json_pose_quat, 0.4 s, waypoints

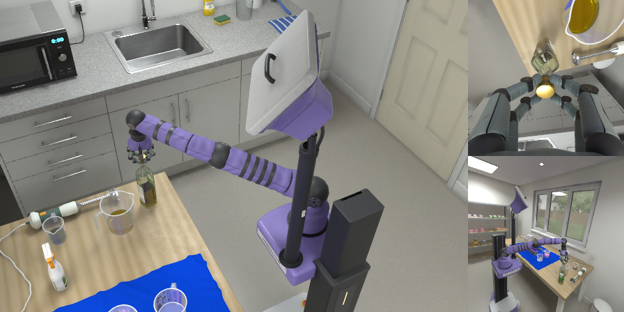R 556 497 1090, 24 -5 -97, 24 97 1, 10, tips 19 -13 145, 18 13 145, -18 15 145, -18 -16 145. Camera -876 835 2458, 64 -34 -69, -46 -89 2
{"arm": {"position": [0.556, 0.497, 1.090], "rotation": [0.121, 0.122, 0.985, -0.010], "gripper": 0.010, "thumb": [0.019, -0.013, 0.145], "index": [0.018, 0.013, 0.145], "middle": [-0.018, 0.015, 0.145], "ring": [-0.018, -0.016, 0.145]}}

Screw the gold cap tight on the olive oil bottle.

{"arm": {"position": [0.557, 0.497, 1.090], "rotation": [0.123, 0.122, 0.985, -0.011], "gripper": 0.032, "thumb": [0.018, -0.024, 0.146], "index": [0.018, 0.025, 0.147], "middle": [-0.018, 0.024, 0.146], "ring": [-0.018, -0.024, 0.146]}}
